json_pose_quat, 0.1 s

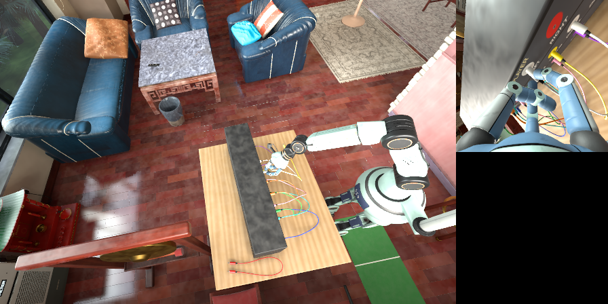R 641 -120 230, 57 8 -82, -81 -11 -58, 22, tips 0 29 102, 11 5 147, -13 8 147. Base. Camera 785 353 1254, 5 -51 -86, -99 6 -9
{"arm": {"position": [0.641, -0.120, 0.230], "rotation": [0.230, -0.716, 0.628, -0.199], "gripper": 0.022, "thumb": [0.000, 0.029, 0.102], "index": [0.011, 0.005, 0.147], "middle": [-0.013, 0.008, 0.147]}, "base": [0.000, 0.000, 0.000]}

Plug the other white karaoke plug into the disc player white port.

{"arm": {"position": [0.617, -0.120, 0.239], "rotation": [0.238, -0.695, 0.650, -0.195], "gripper": 0.021, "index": [0.010, 0.008, 0.145], "middle": [-0.012, 0.008, 0.146]}}
